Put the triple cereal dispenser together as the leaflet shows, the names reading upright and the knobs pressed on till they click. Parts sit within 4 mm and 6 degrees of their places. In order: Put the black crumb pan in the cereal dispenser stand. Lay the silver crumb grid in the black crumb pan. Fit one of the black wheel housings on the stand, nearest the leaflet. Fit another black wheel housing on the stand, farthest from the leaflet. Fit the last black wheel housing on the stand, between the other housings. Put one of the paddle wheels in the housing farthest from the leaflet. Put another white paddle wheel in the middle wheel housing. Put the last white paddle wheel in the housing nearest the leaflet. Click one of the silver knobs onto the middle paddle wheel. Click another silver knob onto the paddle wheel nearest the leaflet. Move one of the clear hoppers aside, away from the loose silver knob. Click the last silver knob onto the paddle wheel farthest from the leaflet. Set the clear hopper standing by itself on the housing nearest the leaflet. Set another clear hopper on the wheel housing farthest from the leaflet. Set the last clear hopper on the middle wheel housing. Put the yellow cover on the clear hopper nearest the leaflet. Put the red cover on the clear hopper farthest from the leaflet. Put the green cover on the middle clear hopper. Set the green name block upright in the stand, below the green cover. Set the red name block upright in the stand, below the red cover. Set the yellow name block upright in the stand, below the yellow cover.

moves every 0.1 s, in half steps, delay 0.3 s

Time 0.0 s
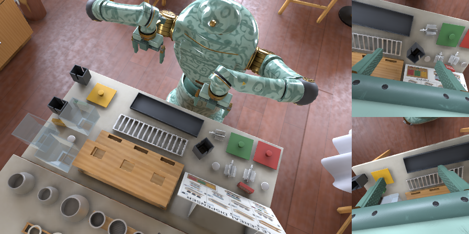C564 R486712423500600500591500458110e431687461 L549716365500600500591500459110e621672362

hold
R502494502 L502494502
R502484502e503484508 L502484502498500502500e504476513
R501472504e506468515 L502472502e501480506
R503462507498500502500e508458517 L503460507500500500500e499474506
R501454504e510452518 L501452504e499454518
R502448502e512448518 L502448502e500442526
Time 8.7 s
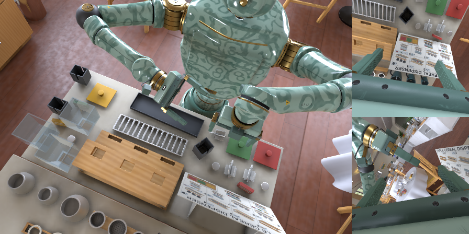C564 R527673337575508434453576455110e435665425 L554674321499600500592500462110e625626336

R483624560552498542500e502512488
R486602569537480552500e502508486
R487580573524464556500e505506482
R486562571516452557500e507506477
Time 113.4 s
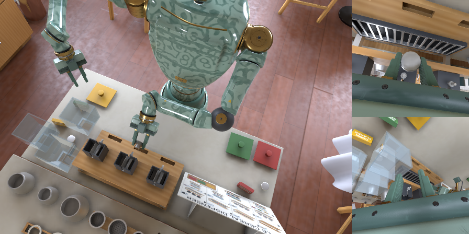C564 R416726393523591465584500555032e402671486 L476757336474571434593500463036e559707349

hold
hold
hold
hold
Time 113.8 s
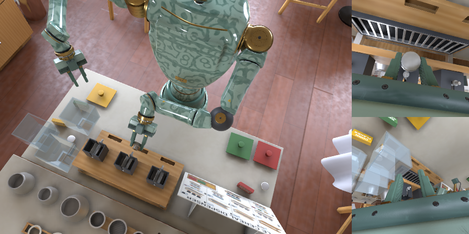C564 R416726393523591465584500555032e402671486 L475757335473571435593500462036e557706349

L504500501
hold
hold
L500500502
hold
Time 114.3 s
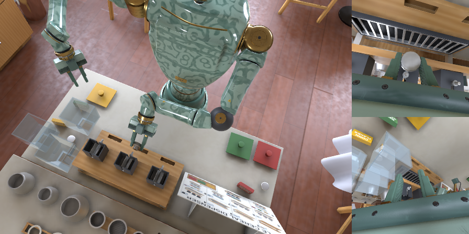C564 R416726393523591465584500555032e402671486 L475757335473571435593500462036e558706349

hold
L501492496
L497482492500498500500
L497478492
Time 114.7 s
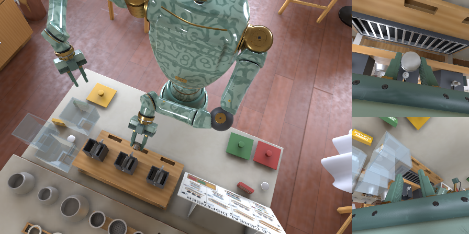C564 R416726393523591465584500555032e402671486 L475757336473571435593500462036e558706349

L497478493498498500500
L497482492
L496490489
L494496485
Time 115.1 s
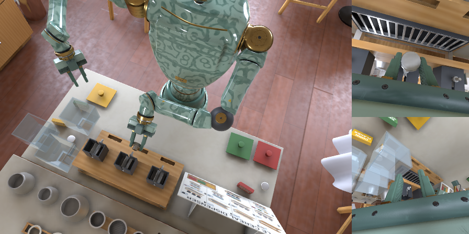C564 R416726393523591465584500555032e402671486 L475754334474571434593500463036e557705349

L493498481
L493498481
L493498481
L496500485
